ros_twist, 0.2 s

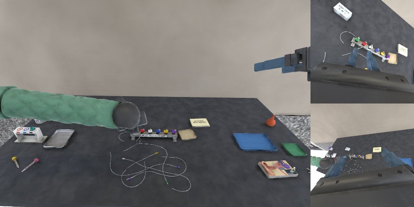R 631 -222 446, 71 55 -45, 53 -83 -18, 110. L 692 205 141, 68 10 -73, 34 -92 20, 27. Camera 150 16 590, 85 16 -51, 18 -98 0

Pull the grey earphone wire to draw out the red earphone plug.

right_twist: {linear: {x: 0.000, y: 0.000, z: 0.000}, angular: {x: 0.00, y: 0.00, z: 0.00}}
right_gripper: {position: 0.110}
left_twist: {linear: {x: 0.012, y: 0.016, z: -0.026}, angular: {x: -0.43, y: 0.10, z: 0.53}}
left_gripper: {position: 0.027}
